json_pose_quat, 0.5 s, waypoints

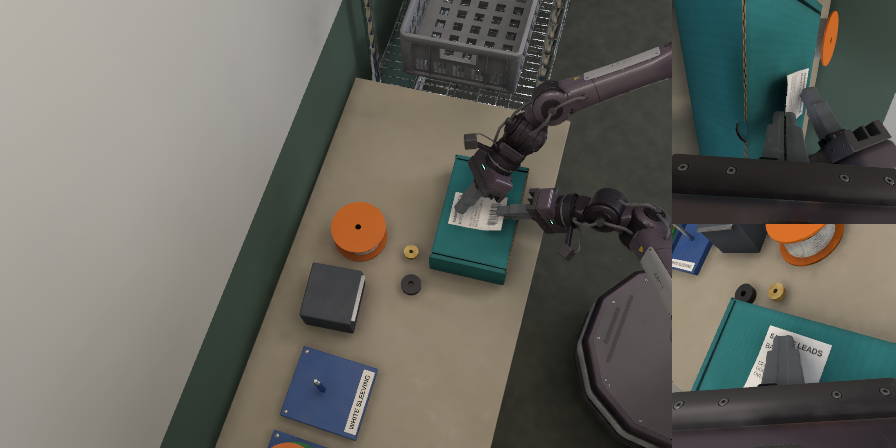R 626 102 92, 35 62 -70, 58 -73 -36, 0. L 541 81 96, 87 16 -47, 47 9 88, 0. Base. Camera 423 691 1441, 29 -30 -91, -88 -45 -14
{"right": {"position": [0.626, 0.102, 0.092], "rotation": [0.275, -0.890, -0.241, -0.273], "gripper": 0.000}, "left": {"position": [0.541, 0.081, 0.096], "rotation": [0.328, 0.549, 0.660, 0.395], "gripper": 0.000}, "base": [0.000, 0.000, 0.000]}

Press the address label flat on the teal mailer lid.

{"right": {"position": [0.626, 0.101, 0.088], "rotation": [0.273, -0.892, -0.241, -0.270]}, "left": {"rotation": [0.327, 0.549, 0.660, 0.394], "gripper": 0.015}}
